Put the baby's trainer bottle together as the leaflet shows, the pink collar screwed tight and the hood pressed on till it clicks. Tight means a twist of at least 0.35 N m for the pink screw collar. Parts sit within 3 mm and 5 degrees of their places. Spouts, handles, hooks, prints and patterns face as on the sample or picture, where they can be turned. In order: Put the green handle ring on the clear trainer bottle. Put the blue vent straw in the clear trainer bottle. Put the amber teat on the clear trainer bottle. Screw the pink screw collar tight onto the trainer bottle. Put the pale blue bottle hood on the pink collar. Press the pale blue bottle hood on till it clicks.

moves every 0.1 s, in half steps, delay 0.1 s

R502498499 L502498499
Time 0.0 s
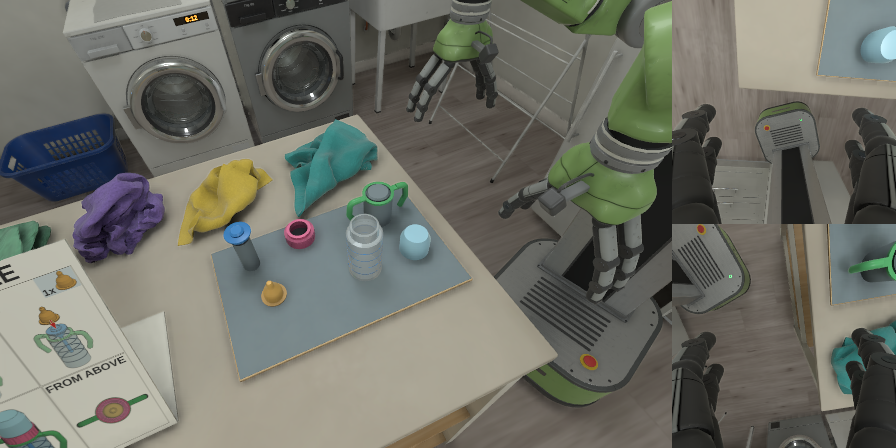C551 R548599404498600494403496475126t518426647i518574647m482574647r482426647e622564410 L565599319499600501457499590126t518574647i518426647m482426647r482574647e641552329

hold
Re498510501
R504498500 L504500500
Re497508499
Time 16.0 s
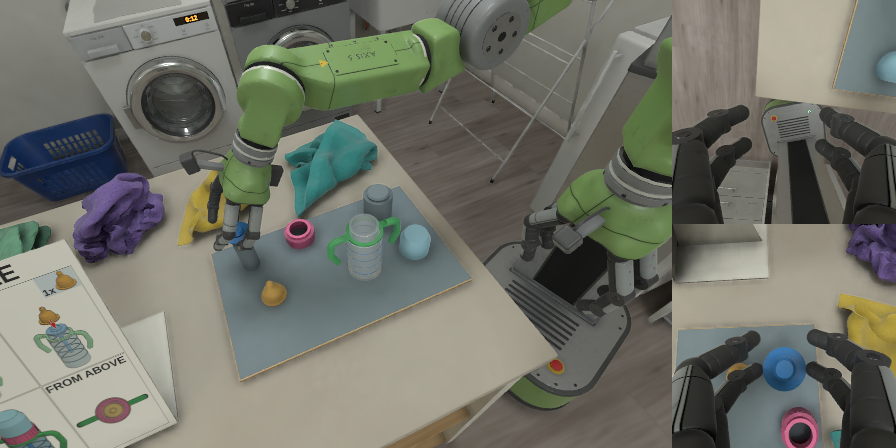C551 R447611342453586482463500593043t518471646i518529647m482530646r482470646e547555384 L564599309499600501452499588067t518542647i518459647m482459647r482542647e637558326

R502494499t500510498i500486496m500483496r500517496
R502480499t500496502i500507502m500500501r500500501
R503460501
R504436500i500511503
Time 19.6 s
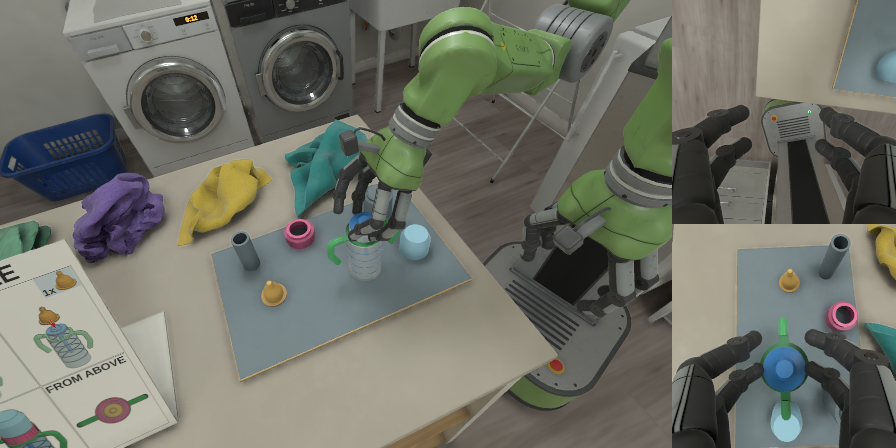C551 R500603337453586482463500593040t518472647i518528647m482529647r482471647e587570396 L564599309499600501452499588067t518542647i518459647m482459647r482542647e637558326

hold
Rt500497500i500504500m500497499r500502500
R503502501t500491500i500509500m500504499r500496500
Rt500490500i500511500m500508499r500492500
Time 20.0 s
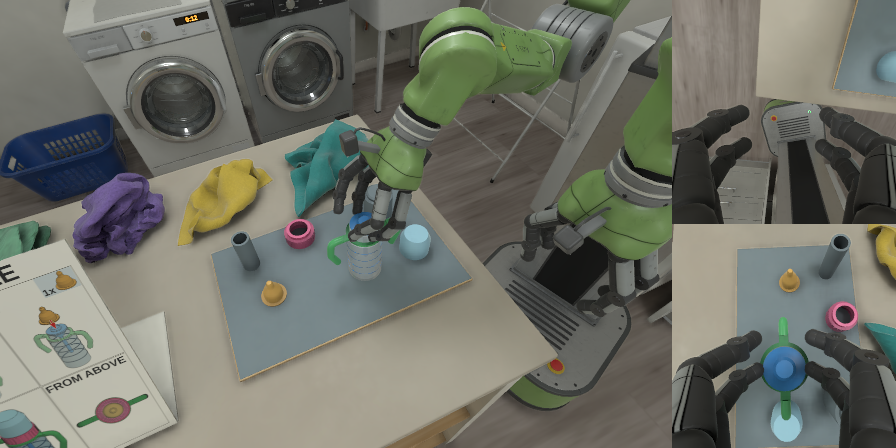C551 R500603337453586482463500593042t518471647i518529647m482529647r482471647e587570396 L564599309499600501452499588067t518542647i518459647m482459647r482542647e637558326

Rm500509500r500491500
Rm500507500r500493500
hold
R502496499t500499500m500502500
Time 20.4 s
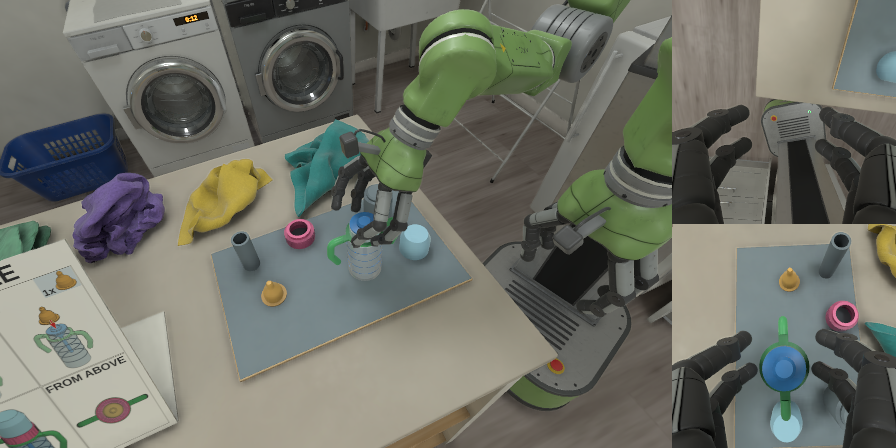C551 R500604337453587482463500593062t518461647i518539647m482537646r482463647e587570396 L564599309499600501452499588067t518542647i518459647m482459647r482542647e637558326

R500492500
R497472499500502500500
R488458496501504502500
R460476486499512503500
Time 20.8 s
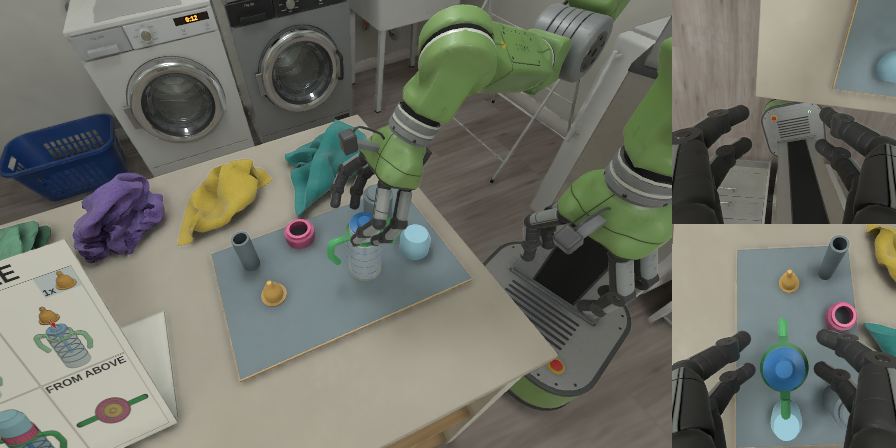C551 R499600337453586482464500593063t518461647i518539647m482539646r482461647e585568395 L564599309499600501452499588067t518542647i518459647m482459647r482542647e637558326

R431506479499518503500
R418530476500522504500
R418542474498522505500
R423546476498520505500
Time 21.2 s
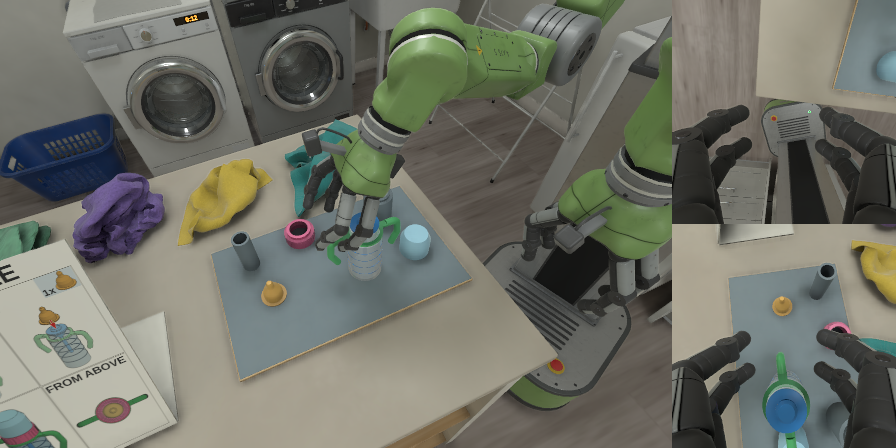C551 R484602333449585489477499597063t518461647i518539647m482539646r482461647e573566386 L564599309499600501452499588067t518542647i518459647m482459647r482542647e637558326

R425548477498520505500
R428550478498520505500
R433548480498518505500
R448544485498512505500
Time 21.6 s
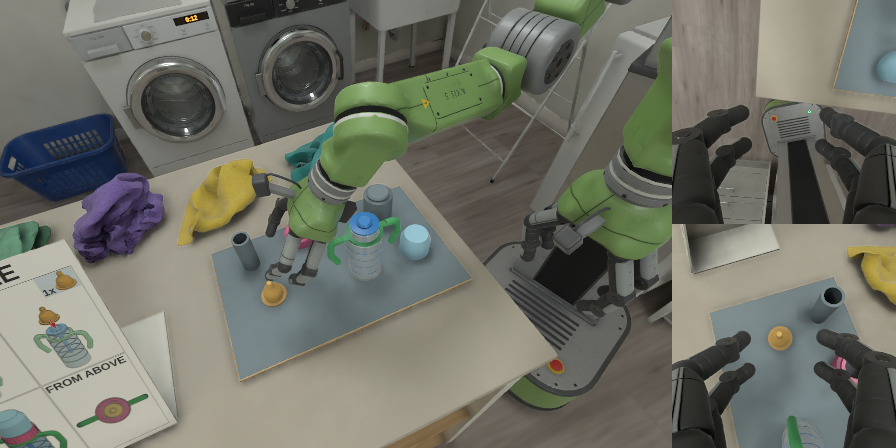C551 R469612328446584495491499600063t518461647i518539647m482539646r482461647e564563379 L564599309499600501452499588067t518542647i518459647m482459647r482542647e637558326

R468536490500508504500
R485520495
hold
R505498502498500501500
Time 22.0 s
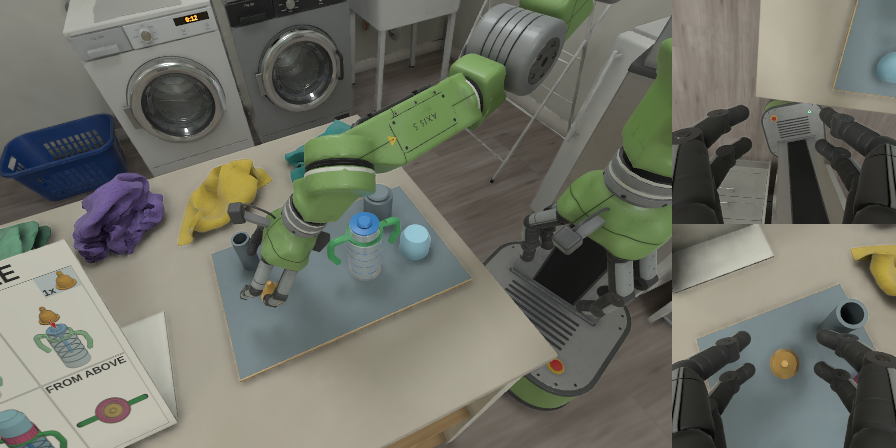C551 R460620326444583499498499600063t518461647i518539647m482539646r482461647e557560373 L564599309499600501452499588067t518542647i518459647m482459647r482542647e637558326

R505498502
R503504501t500503500i500497500m500497500r500503500
R496524500t500505500i500495500m500495500r500505500
R494544500t500505500i500495500r500505500
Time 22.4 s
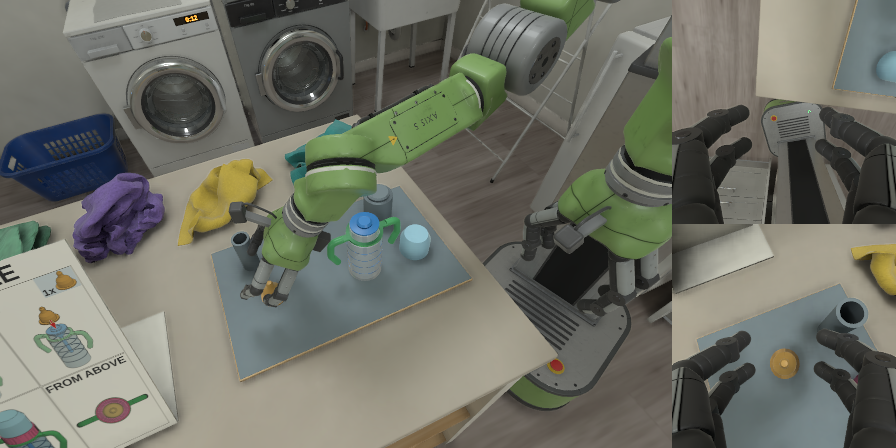C551 R461620326444583499498500600062t518461647i518539647m482539646r482461647e557560374 L564599309499600501452499588067t518542647i518459647m482459647r482542647e637558326

R496550502t500505500i500495500m500495500r500505500
R501544502t500502500i500498500m500498500r500502500
R503524501t500506499i500492499m500492499r500508499
Rt500501500i500499500m500499500r500501500
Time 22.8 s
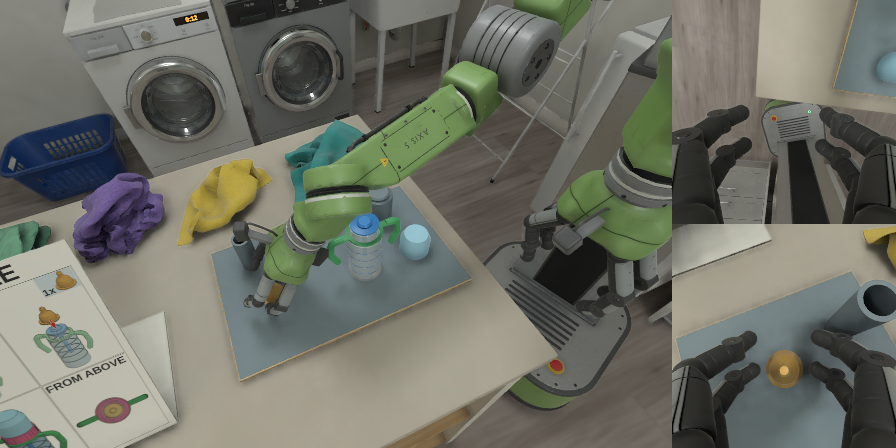C551 R459631326444583499498500600050t518467647i518533647m482533646r482467647e554560372 L564599309499600501452499588067t518542647i518459647m482459647r482542647e637558326

Rt500505499i500493499m500493499r500508499
Rt500499500i500501500m500501500r500499500
Rt500502500i500498500m500499500r500502500
Rt500504501i500496501m500497501r500504501
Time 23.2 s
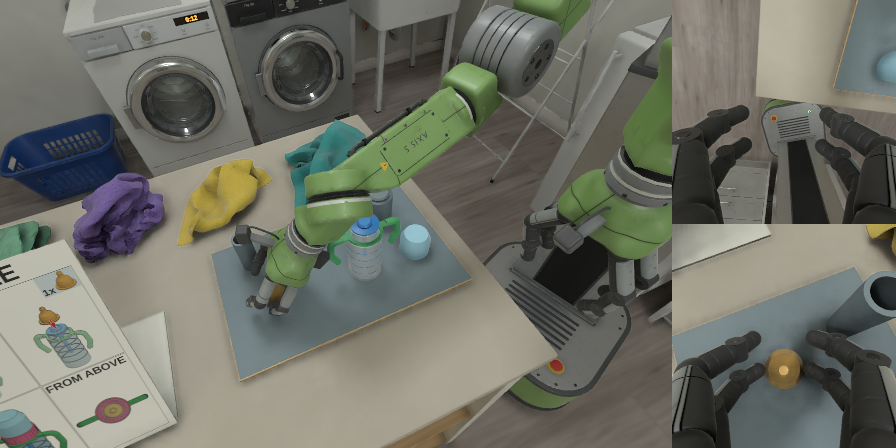C551 R460631326444583499498500600043t518470646i518529646m482529646r482472646e554560372 L564599309499600501452499588067t518542647i518459647m482459647r482542647e637558326

Rr500504501
Rt500504500i500496500r500505500
Rt500504500i500496500m500495500
Rt500503499i500495499m500496499r500505499
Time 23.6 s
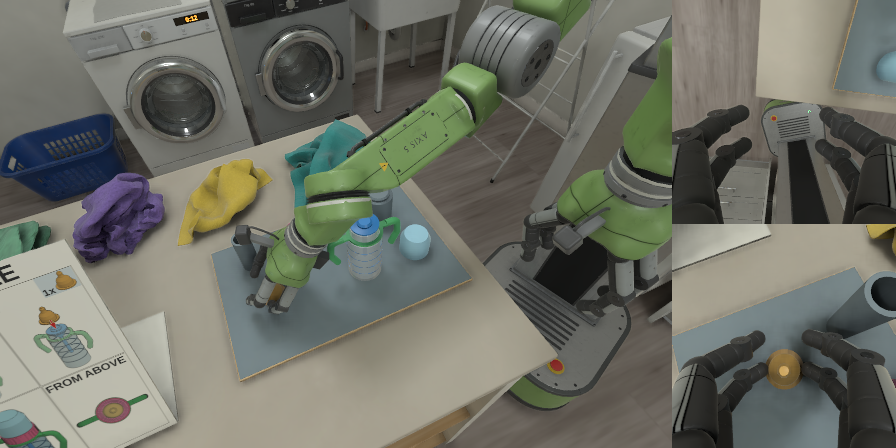C551 R459631326444583499498500600034t518475647i518525647m482526647r482476647e554560372 L564599309499600501452499588067t518542647i518459647m482459647r482542647e637558326

Rt500507498i500490497m500491497r500510497
Rt500509497i500487496m500487496r500514496
R503494501r500513496
R503480501t500496502i500506503m500499501r500499501
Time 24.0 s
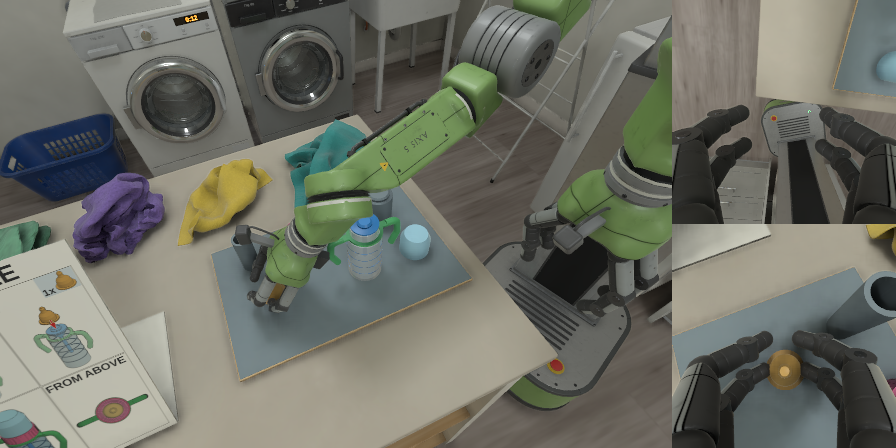C551 R459631326444583499498500600014t518484644i518514644m482523646r482479646e554560372 L564599309499600501452499588067t518542647i518459647m482459647r482542647e637558326

R504462500i500510503
R507438501t500494502m500498501
R512416504
R523404508m500497500r500501499
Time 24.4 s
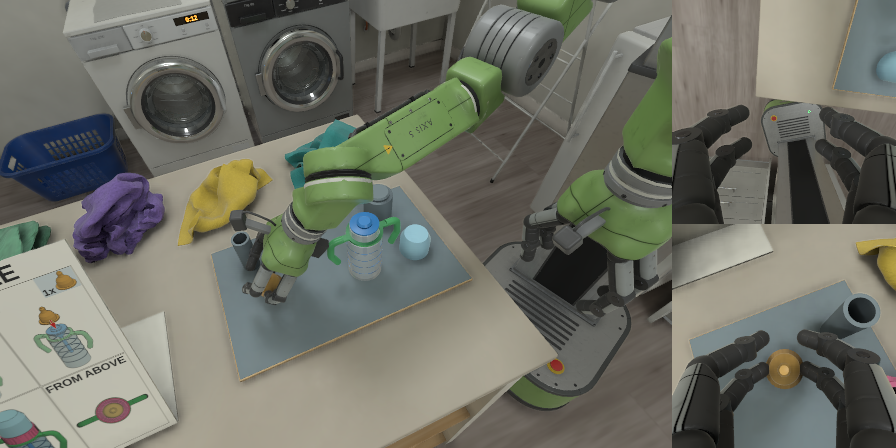C551 R460621326444583498497500600027t518479647i518521646m482524647r482477647e556560373 L564599309499600501452499588067t518542647i518459647m482459647r482542647e637558326

R535404511r500502499
R552412515m500497499
R569422519r500503499
R584440524
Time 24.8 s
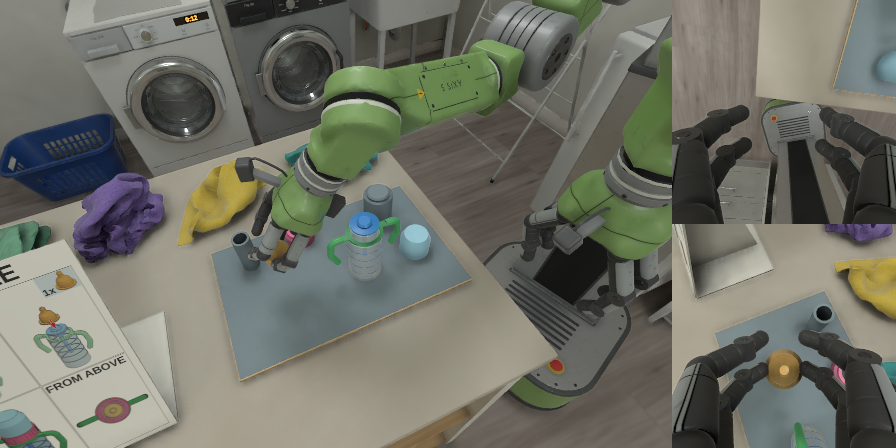C551 R469602329444583498497501600028t518478646i518522646m482523647r482476647e563561377 L564599309499600501452499588067t518542647i518459647m482459647r482542647e637558326

R593458526m500497499
R596472527r500503499
R593480526r500504499
R577492524
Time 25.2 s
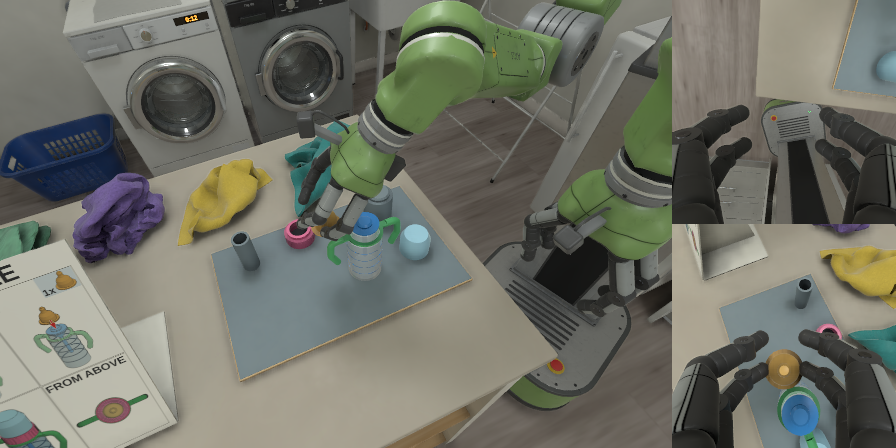C551 R488593334443582498497501600028t518478646i518522646m482523647r482477647e576565385 L564599309499600501452499588067t518542647i518459647m482459647r482542647e637558326

R557502517m500496498
R532506508
Rr500505499
hold
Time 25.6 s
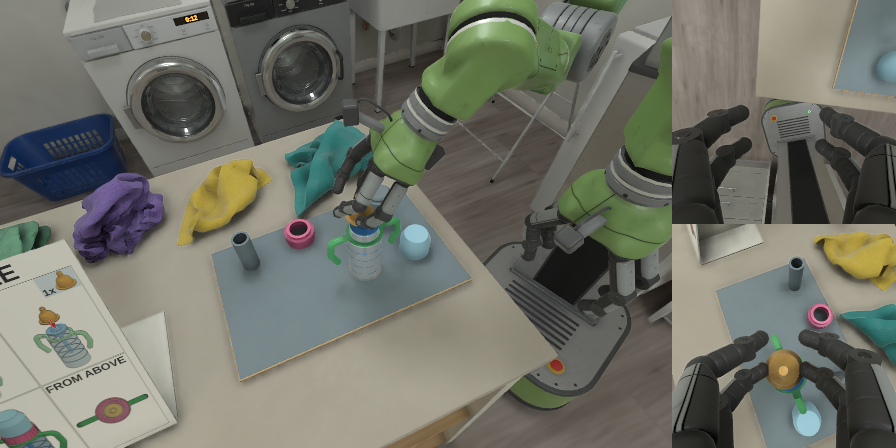C551 R499593337444583498497500600028t518478646i518522646m482522646r482477647e584567390 L564599309499600501452499588067t518542647i518459647m482459647r482542647e637558326

hold
Rm500496499r500505499
R506500504
R512508508
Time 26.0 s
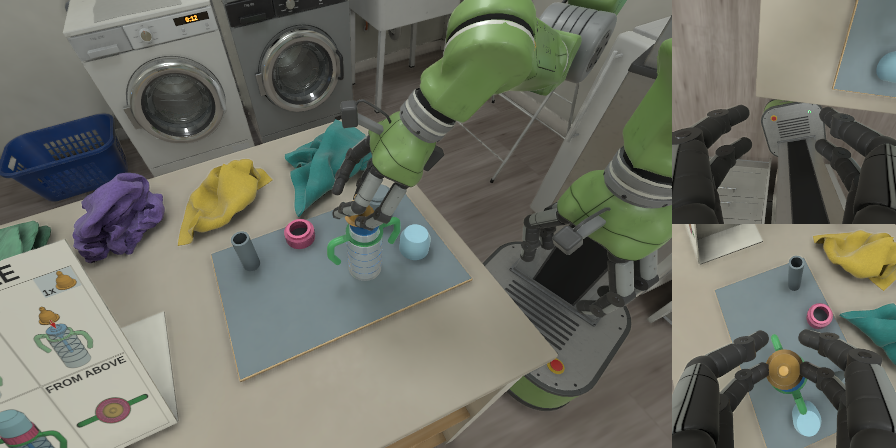C551 R499593337444583499498500600028t518478646i518522646m482523646r482477647e585567390 L564599309499600501452499588067t518542647i518459647m482459647r482542647e637558326

R512516508r500505499
R509522505m500495499
R505520502r500506499
R503516501
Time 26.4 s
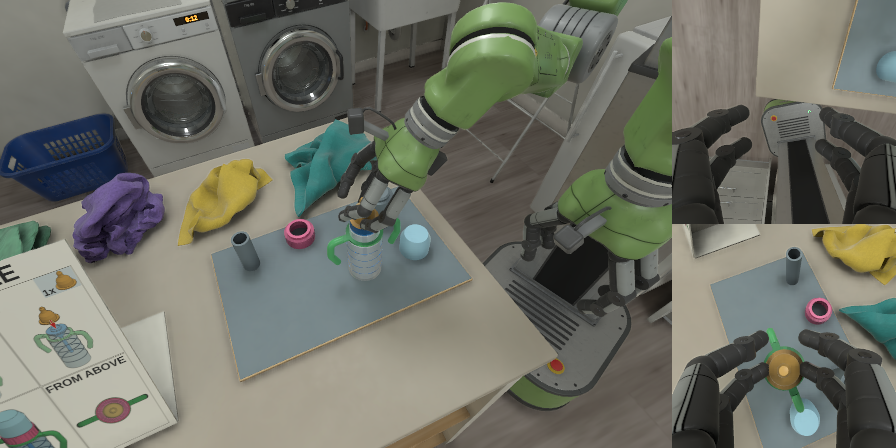C551 R500597338444583499498500600028t518478646i518522646m482523646r482477647e586568392 L564599309499600501452499588067t518542647i518459647m482459647r482542647e637558326

R503512501
hold
Rm500494499
R502498499
